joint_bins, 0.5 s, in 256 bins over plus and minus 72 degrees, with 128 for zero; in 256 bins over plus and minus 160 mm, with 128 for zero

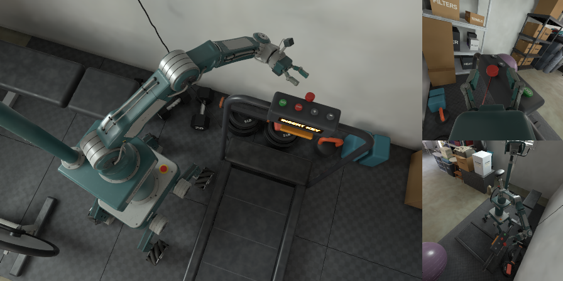R joints 22 57 64 84 -84 103, 579 -437 1045, -24 -97 4, -92 24 31, 49. Base. Camera -36 -465 2000, 26 17 -95, 53 -85 -1

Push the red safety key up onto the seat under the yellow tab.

130 147 98 130 112 132 169 128 128 128
